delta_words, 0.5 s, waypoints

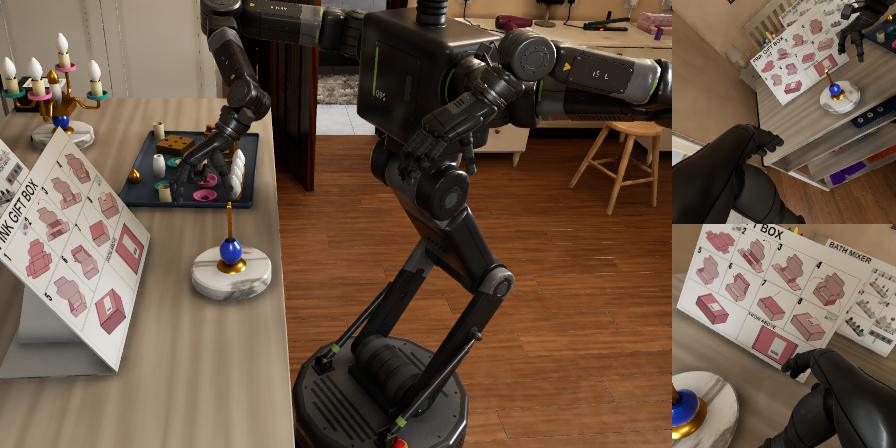R -240 669 1171, 7 95 -31, -97 -1 -24, 92, tips 15 -7 124, 24 100 125, 6 100 125, -10 40 66, -22 39 60. L 192 467 941, -1 100 0, 97 1 23, 96, tips 15 12 123, 21 -106 124, 4 -106 125, -13 -107 122, -28 -104 102. Base. Camera 1652, 3 52 85, 100 -5 0

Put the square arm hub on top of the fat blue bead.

R left 85 down 1 away 179 tipaway 1 ccw 23 close 1t500500500i500500500m500500500r500500500l500500500 L right 1 down 1 away 1 tipaway 0 B500500500
